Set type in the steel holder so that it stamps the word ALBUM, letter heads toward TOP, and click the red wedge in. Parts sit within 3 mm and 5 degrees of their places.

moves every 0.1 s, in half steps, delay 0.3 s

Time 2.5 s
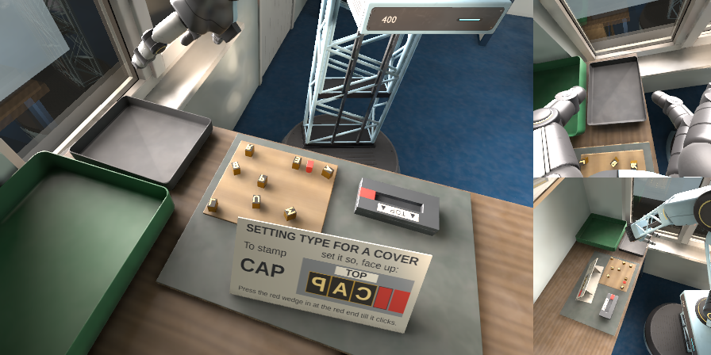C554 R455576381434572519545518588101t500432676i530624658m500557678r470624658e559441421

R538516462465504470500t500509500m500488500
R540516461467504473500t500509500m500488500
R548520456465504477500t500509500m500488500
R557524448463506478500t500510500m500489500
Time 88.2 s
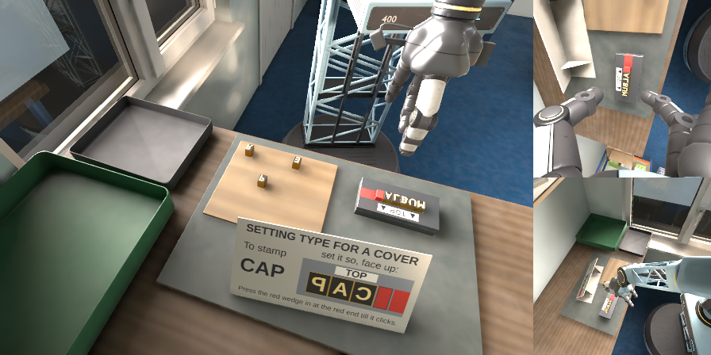C554 R562588342494595469529531590059t500458676i530625657m500540678r470620661e616439422

hold
Rr500503497
Rr500503497
Rr500506494
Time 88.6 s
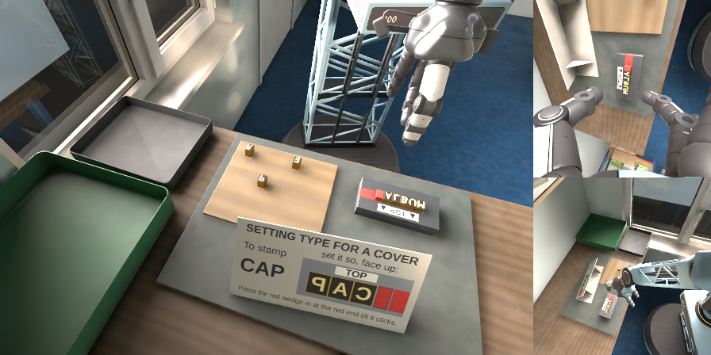C554 R563586344492594466529534589060t500458676i530625656m500540678r470619662e613435430

Rr500507494
hold
Rr500503497
Rr500503497
hold
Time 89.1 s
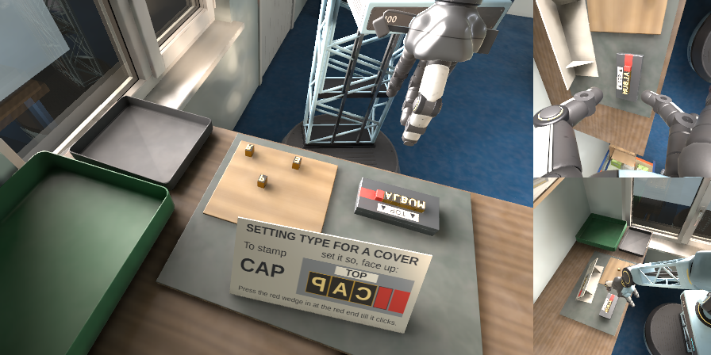C554 R562586344492594467529534589060t500458676i530625656m500540678r470619662e614435430

Rr500505496
hold
hold
Rr500501499
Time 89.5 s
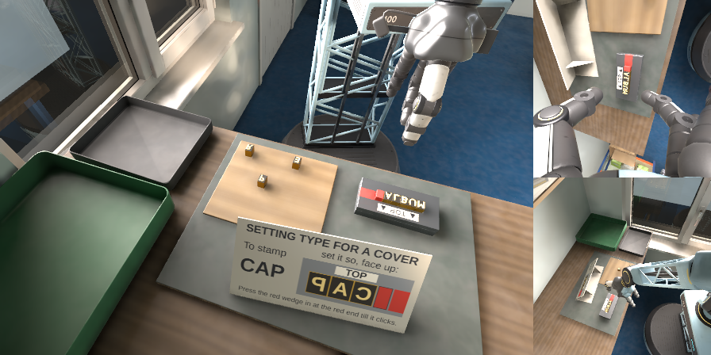C554 R562586344492594467529534589060t500458676i530625656m500540678r470621661e614435430

hold
hold
hold
hold
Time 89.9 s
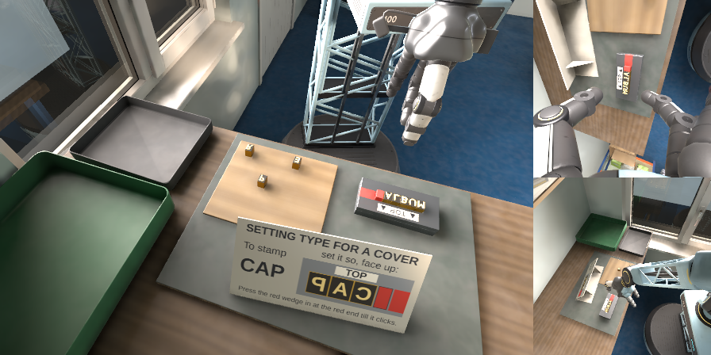C554 R562586344492594467529534589060t500458676i530625656m500540678r470625657e614435430

done
